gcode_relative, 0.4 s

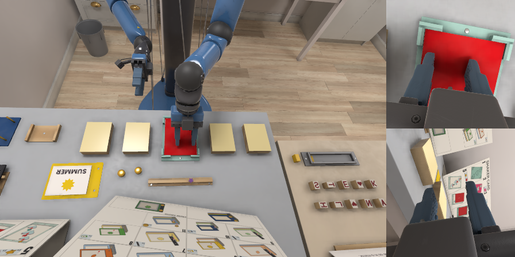R 420 -147 929, 100 0 0, 0 -1 100, 40. L 606 19 891, 40 0 -91, 0 -100 0, 42. Base. Camera 869 -24 1459, -47 11 -87, 4 99 10

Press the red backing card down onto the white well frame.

T1 G91 G1 X0.4 Y-0.1 Z0.0
T2 G91 G1 X-35.0 Y-28.8 Z-0.4 A-0.3 B0.6 C-0.1 S42.1
M100 (base) 0.7 -0.1 0.0
